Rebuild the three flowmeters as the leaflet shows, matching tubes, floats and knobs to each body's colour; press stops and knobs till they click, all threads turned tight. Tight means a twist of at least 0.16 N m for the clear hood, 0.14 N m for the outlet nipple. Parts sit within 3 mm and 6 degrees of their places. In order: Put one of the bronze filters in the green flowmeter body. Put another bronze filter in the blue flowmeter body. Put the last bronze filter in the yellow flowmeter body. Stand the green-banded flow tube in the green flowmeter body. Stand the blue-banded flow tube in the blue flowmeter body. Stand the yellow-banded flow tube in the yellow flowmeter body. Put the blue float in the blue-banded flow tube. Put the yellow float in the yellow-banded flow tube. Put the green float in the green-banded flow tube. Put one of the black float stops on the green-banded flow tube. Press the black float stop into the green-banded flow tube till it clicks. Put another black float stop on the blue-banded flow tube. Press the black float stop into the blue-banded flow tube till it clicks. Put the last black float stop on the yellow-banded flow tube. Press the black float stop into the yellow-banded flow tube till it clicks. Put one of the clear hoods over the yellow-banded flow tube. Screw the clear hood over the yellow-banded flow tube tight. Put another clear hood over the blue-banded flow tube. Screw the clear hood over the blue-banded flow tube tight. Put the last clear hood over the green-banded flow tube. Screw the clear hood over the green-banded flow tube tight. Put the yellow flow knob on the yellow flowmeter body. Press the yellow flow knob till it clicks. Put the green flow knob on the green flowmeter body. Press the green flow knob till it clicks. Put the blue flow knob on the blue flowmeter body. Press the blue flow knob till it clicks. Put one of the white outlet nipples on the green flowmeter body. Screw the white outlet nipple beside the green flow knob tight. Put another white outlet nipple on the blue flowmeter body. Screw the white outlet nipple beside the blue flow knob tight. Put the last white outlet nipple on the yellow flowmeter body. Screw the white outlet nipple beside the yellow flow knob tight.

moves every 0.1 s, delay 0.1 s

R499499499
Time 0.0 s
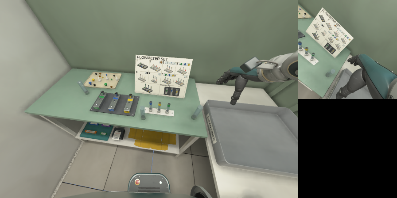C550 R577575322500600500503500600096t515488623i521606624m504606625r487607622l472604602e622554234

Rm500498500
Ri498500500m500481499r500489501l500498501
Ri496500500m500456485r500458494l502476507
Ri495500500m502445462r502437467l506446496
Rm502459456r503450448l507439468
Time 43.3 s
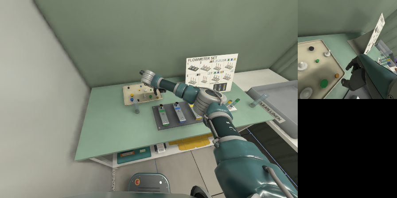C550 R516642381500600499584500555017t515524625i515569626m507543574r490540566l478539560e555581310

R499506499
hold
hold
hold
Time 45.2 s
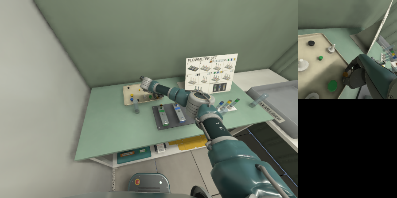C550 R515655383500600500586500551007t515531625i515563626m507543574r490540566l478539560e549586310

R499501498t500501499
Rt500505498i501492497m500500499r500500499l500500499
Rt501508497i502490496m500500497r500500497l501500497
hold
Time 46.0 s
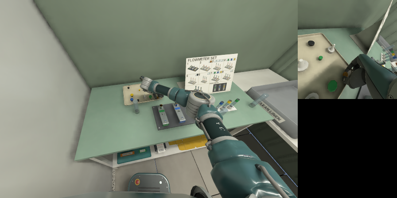C550 R515655382500600500586499551004t515532624i515560626m507544570r490540562l479539556e549586310

R509478496500495500500
R517474492500491500500m500500497r500501498l500501498
R529474489500486500500
R535477487500483500500
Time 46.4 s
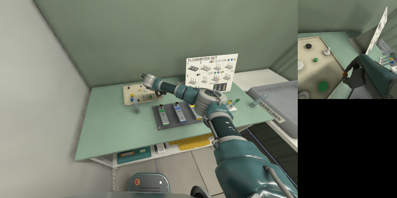C550 R520646381500600501581499559005t515532624i515560626m507544567r490540559l479540553e557582310

R537481486499481500500m500501498r499501499l500501499
R535483486499481500500
R534486487500481500500
R534487488500481500500
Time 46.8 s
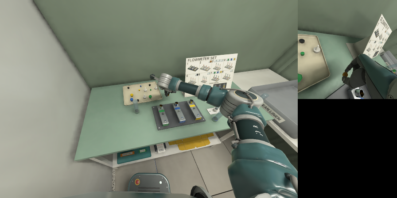C550 R535639375500600500563500578005t515532624i515560626m507545564r490541558l478541552e579576303

R534489487500480500500
R533489487500481500500
R534489487500481500500
R534489488500481500500
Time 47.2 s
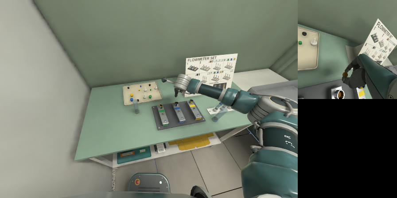C550 R549634371501600500539499592005t515532624i515560626m507545564r490541558l478541552e596571291

R537491487500481500500
R538493486500481500500
R538496486500483500500
R535500487500486500500
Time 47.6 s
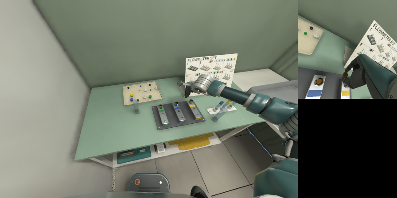C550 R565631366501600500513500599005t515532624i515560626m507545564r490541558l478541552e608566277

R525507490500490500500
R515513494500493500500
R505514497
R500510499
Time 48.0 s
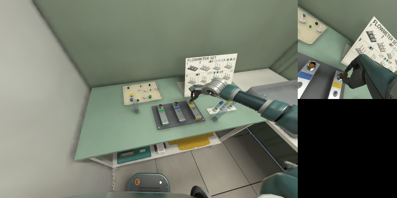C550 R574634363501600500499500600005t515532624i515560626m507545564r490541558l478541552e613565268

R499504499500500500500
hold
hold
hold
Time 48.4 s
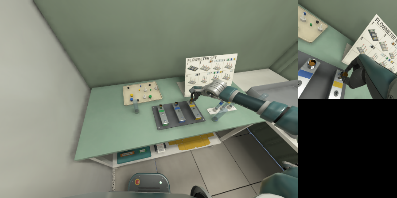C550 R575636362500600500499500600005t515532624i515560626m507545564r490541558l478541552e613566267

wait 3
R498500499
R498501500
R498502501
R499502501
R499502500
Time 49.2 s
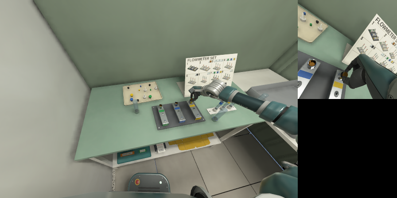C550 R574637363500600500499500600005t515532624i515560626m507545564r490541558l478541552e613566268

R499503499
R499503499
R499503499
R499502499
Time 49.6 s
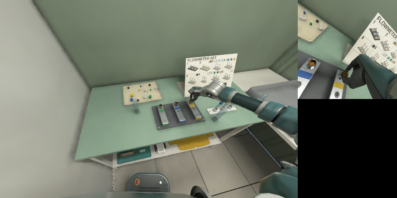C550 R574638363500600500499500600005t515532624i515560626m507545564r490541558l478541552e613567268

hold
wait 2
Rt500505499i500496499
Rt500499500i500499500
Ri500501500
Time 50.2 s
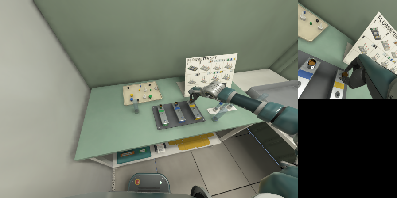C550 R574639363500600500499500600006t515532625i515560626m507545564r490541558l478541552e613567268

Rt500498500i500501500
Rt500498500i500502500
Rt500498500i499503500
Rt500497500i499506500m500500502r500500502l500500502
